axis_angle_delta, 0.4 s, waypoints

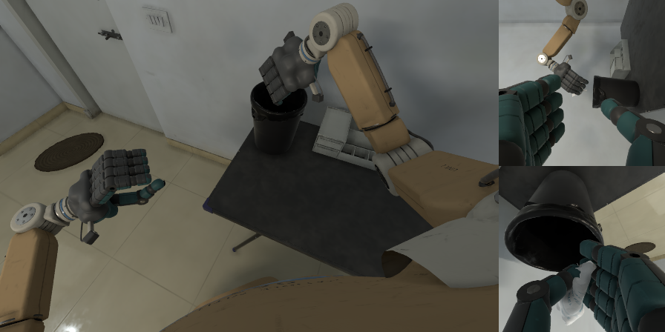R 633 -323 1070, 54 13 -83, -18 98 4, 0, tips 0 -12 181, 43 7 184, 14 7 184, -14 8 184, -43 7 184. L 469 114 1012, 7 -99 12, -2 -12 -99, 59, tips 0 44 180, 43 -41 184, 14 -41 184, -14 -41 184, -43 -41 184. Camera 89 -26 1488, 55 -20 -81, -35 -94 0

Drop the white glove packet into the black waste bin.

right position: 3.4 -2.7 -1.8; rotation: -0.15 0.45 -0.88 12.2; gripper: 0.1; thumb: 0.0 2.9 -1.6; index: 0.0 -1.3 -0.6; middle: 0.0 -1.3 -0.6; ring: 0.0 -1.4 -0.6; little: 0.0 -1.3 -0.6
left position: 0.0 0.0 0.0; rotation: -0.36 -0.35 -0.86 0.1; gripper: 6.0; thumb: 0.0 0.1 0.0; index: 0.0 0.0 0.0; middle: 0.0 0.0 0.0; ring: 0.0 0.0 0.0; little: 0.0 0.0 0.0
